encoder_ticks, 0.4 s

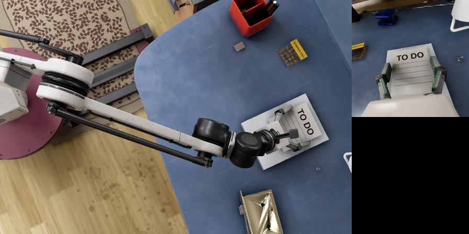R joints 42 70 117 43 53 123, 890 -597 783, 81 0 -58, -1 -100 0, 104. Torso joints 186. Camera 465 -599 2202, 7 13 -99, 91 -42 1
2528,2842,3380,2539,2648,3448,104,186

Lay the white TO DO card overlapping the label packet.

2525,2852,3372,2538,2643,3451,103,186
